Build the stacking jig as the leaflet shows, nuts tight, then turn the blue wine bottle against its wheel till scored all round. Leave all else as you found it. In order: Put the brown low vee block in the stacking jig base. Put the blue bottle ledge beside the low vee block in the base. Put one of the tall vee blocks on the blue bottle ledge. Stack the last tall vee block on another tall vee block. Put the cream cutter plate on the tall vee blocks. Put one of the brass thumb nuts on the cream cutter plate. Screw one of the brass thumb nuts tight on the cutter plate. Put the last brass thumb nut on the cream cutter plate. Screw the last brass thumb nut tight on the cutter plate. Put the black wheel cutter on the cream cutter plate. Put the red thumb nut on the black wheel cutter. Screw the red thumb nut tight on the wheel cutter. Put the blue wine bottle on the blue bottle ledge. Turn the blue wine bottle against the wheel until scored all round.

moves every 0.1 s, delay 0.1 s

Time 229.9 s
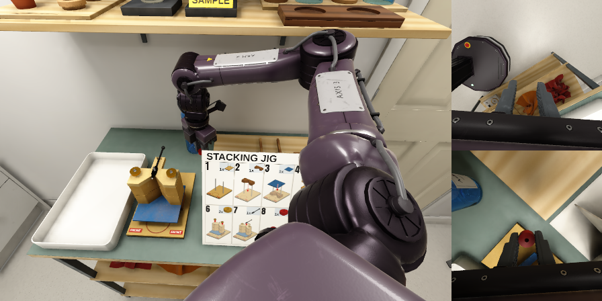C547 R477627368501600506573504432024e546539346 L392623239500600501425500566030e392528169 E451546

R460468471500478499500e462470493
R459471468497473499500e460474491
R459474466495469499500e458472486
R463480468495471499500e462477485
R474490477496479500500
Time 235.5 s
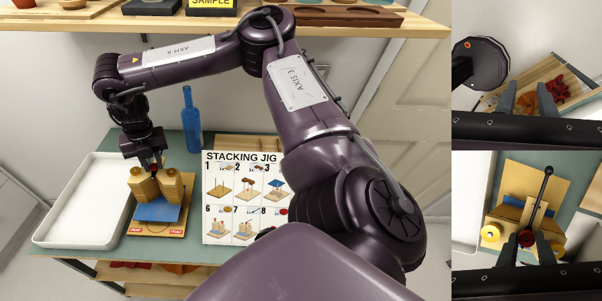C547 R447621346500600500594500534034e518532344 L392623239500600501425500566030e392528169 E451546

hold
R502498499500486500500e497495498
R502498499500463500500
R501499499500447501500e496490496
R501500500500443500500
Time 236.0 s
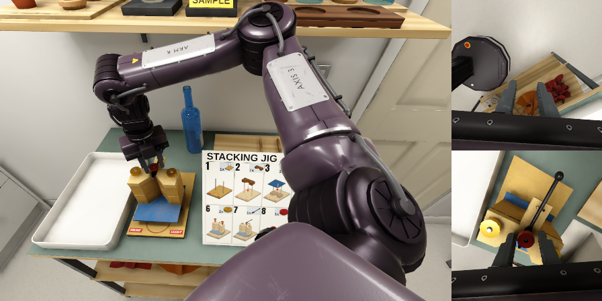C547 R447621346501600500582500558034e518531343 L392623239500600501425500566030e393528169 E451546

R500499500500442500500
R501499499500442500500e495490495
R501499499500442501500
R501499499500442501500e497496498
R501499499500442500500
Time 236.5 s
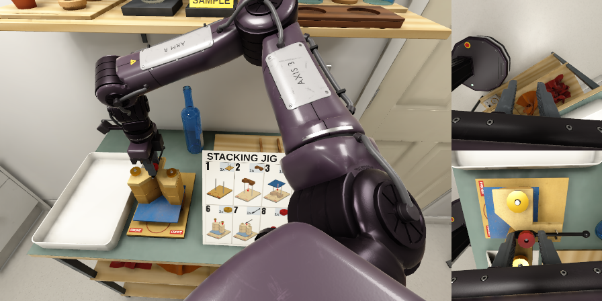C547 R447621346500600500485500599034e517525341 L392623239500600501425500566030e393528169 E451546

R502500500501442500500e496501499
R501499500501442500500
R501499500500442500500e497502500
R501499500500442500500
R502500499500442500500e498503501
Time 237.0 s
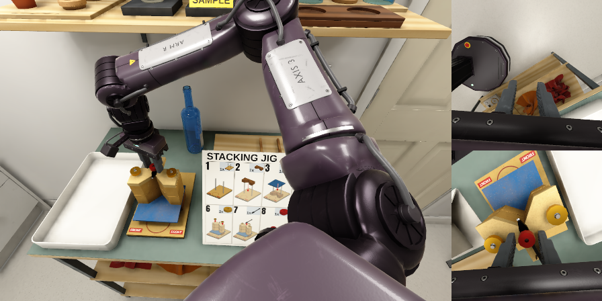C547 R447621346500600500405500532034e517524341 L392623239500600501425500566030e393528169 E451546

R501499499500442500500
R501499500500442500500e497502500
R501499500500442500500
R501499499500442500500e498502500
R501499499500442501500
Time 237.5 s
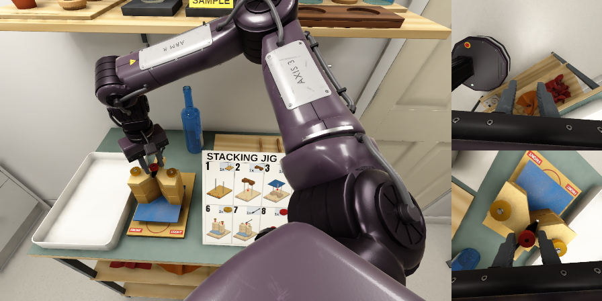C547 R447621346500600500429500429034e517524340 L392623239500600501425500566030e393528169 E451546

R502500500500442500500e498503501
R501499500500442500500
R501499499500442500500e497501500
R501499499500442500500
R501500499500442500500e497502500
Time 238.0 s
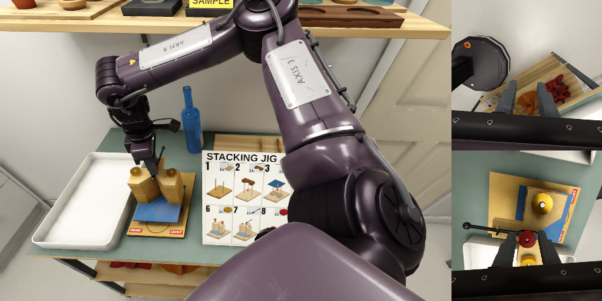C547 R447621346500600500531500405034e517524340 L392623239500600501425500566030e393528169 E451546

R501499499500442500500
R502499500500442500500
R501499500500449500500
R501499499500463500500
R501499499500473500500
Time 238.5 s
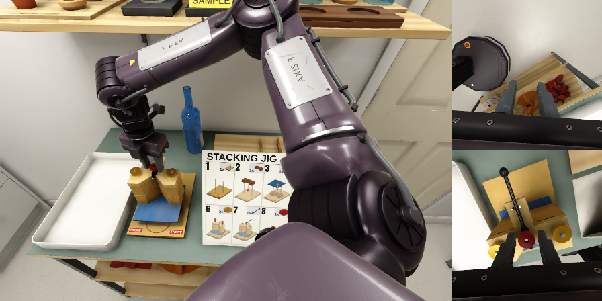C547 R447621346500600500598500481034e516522339 L392623239500600501425500566030e392528169 E451546

R502500499500476500500e493492494
R501500499500476500500e487478483
R501499499500483500500e486476481
hold
hold
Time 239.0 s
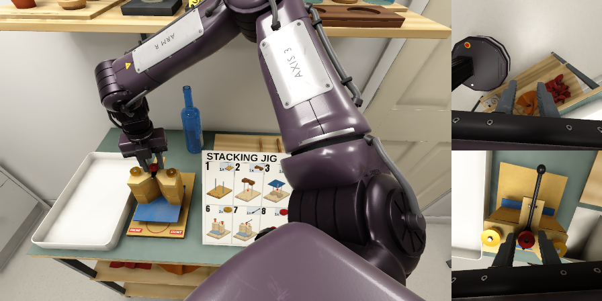C547 R447621345500600500597500526034e513513333 L392623239500600501425500566030e393528169 E451546

hold
hold
hold
hold
R502499500
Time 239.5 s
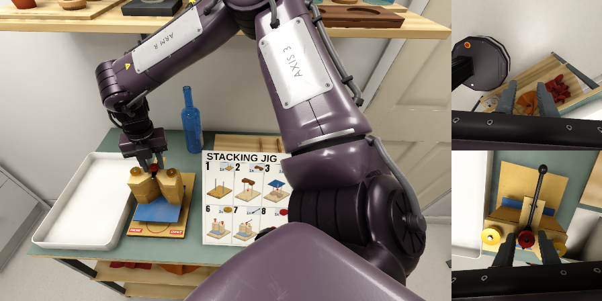C547 R447621345500600500596500526034e513513333 L392623239500600501425500566030e393528169 E451546

R502499500
hold
hold
R501499500500500500480
hold
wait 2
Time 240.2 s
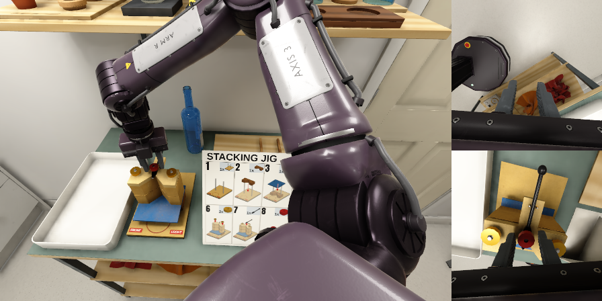C547 R447620346500600500596500526034e513513333 L392623239500600501425500566030e393528169 E451546

hold
R502500499
hold
hold
R502500499500507500500
R502500499500529500500e506524516
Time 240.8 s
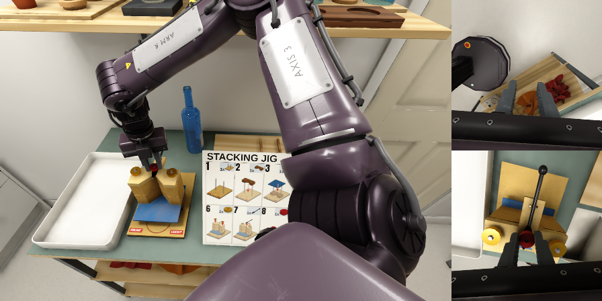C547 R447620346500600500596500526023e513513333 L392623239500600501425500566030e393528169 E451546

R502500499500549500500e510535523
R502500499499557500500
R502500499500559500500
R502500499500559500500
R502500499500559501500
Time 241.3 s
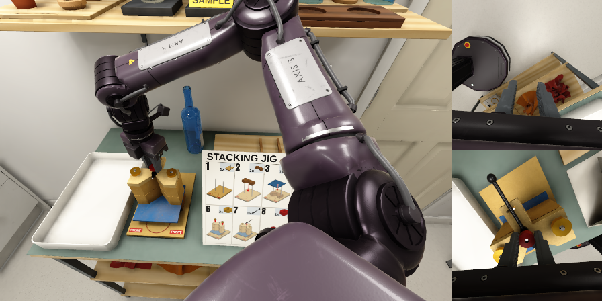C547 R447620345501600500584500445023e517524340 L392623239500600501425500566030e393528169 E451546

R502500499500559501500e500508503
R502500499500558500500
R501500500500558500500
R501500500500558500500
R501500500500558500500e498507502
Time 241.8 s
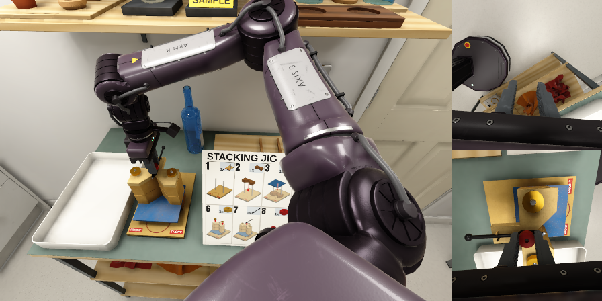C547 R447620346500600500488500401023e518529343 L392623239500600501425500566030e393528169 E451546

R502500500500558500500e497499499
R502500500500559500500
R502500500500559500500e497499499
R502500500500558500500
R502500501500558500500e497502500
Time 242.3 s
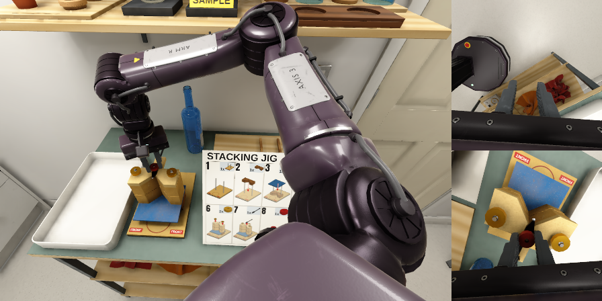C547 R447620345500600500406500467023e519530343 L392623239500600501425500566030e393528169 E451546

R502500501500558500500e496497498
R502500501500558500500e495497498
R502500501500558500500e497501500
R503500501500559500500e497502500
R503500500500558500500e497502500
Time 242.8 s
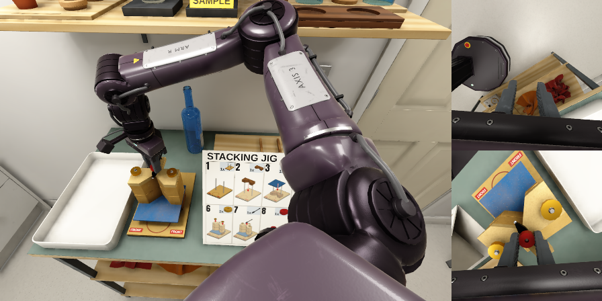C547 R447621346500600500427500569023e519530344 L392624239500600501425500566030e393528169 E451546

R503500500500558500500e496500499
R503500500500558500500e496500499
R503500500500558500500e496500499
R503500500500558500500e496500499
R503500500500559500500
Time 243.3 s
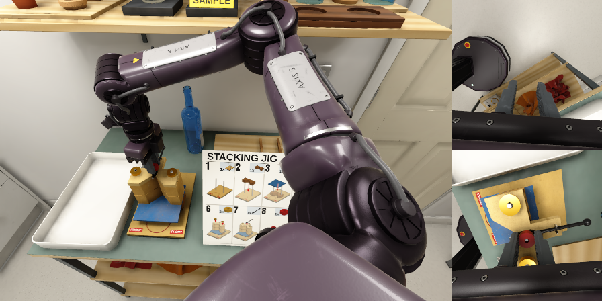C547 R447621346500600500529500596023e519530343 L393623239500600501425500566030e393528169 E451546

R503500500500558500500
R503500499500551500500e498508502
R503500499500529500500
hold
R503500499500501500500
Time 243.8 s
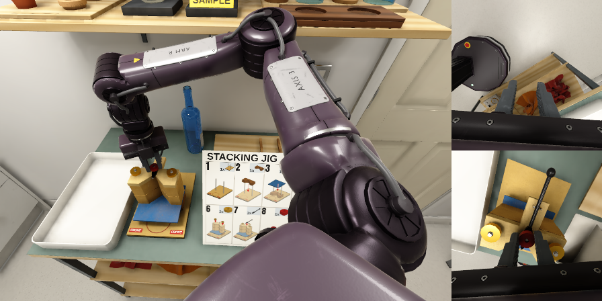C547 R447621345500600500594500535023e519533344 L393623239500600501425500566030e393528169 E451546

hold
hold
R503500499500499500511
hold
hold
hold
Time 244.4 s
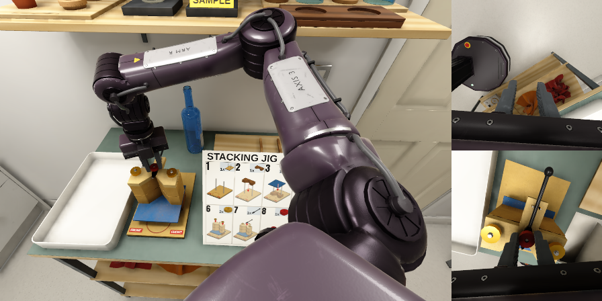C547 R447621345500600500594499534028e519533344 L393623239500600501425500566030e393528169 E451546

R500499500500492500500
R500499500500471500500
R500499499500451500500e496492497
R501499499500443500500
R501499499500442500500e496490496
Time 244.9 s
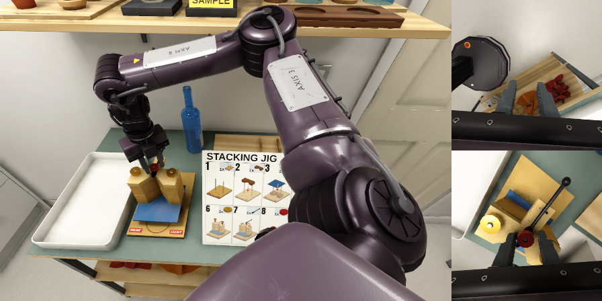C547 R447621346500600500573500569034e519532343 L392623239500600501425500566030e393528169 E451546

R502500499500441500500
R501499499500441500500e495490495
R501500500500442500500
R501499500500442500500e494489494
R501499499500442500500e496495497
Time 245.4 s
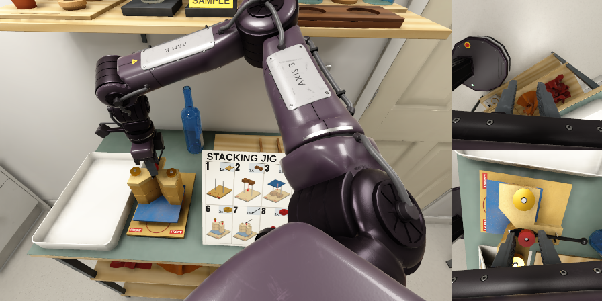C547 R447621346500600500471500596034e518526341 L392623239500600501425500566030e393528169 E451546

R501499499500442500500
R501500500500442500500e498502500
R501499500500442501500
R501499500500442500500e498503501
R501499499500442500500
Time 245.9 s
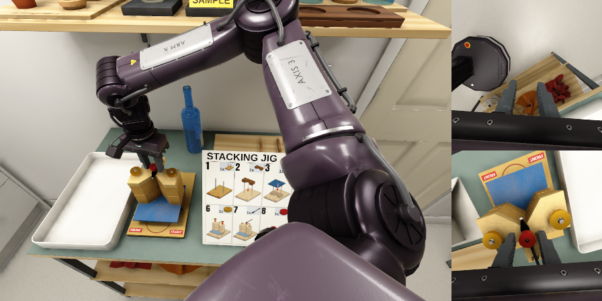C547 R447621346500600500401500517034e517524340 L392623239500600501425500566030e393528169 E451546

R502500499500442500500e498503501
R501499499500442500500
R501499500500442500500e497502500
R501499500500442501500
R502500499500442501500e498502500
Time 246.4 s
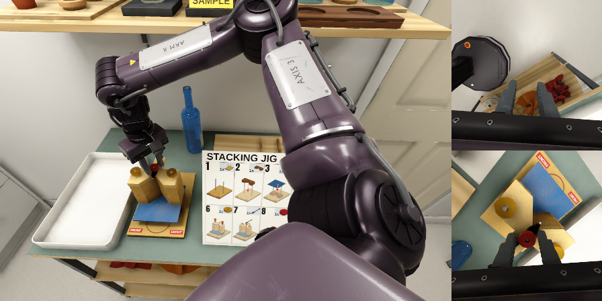C547 R447621346500600500441500419034e517525341 L392623239500600501425500566030e393528169 E451546

R502499499500442500500
R501499500500442500500e496502500
R500499500500442500500
R501500499500442500500e497502500
R501499499500442500500
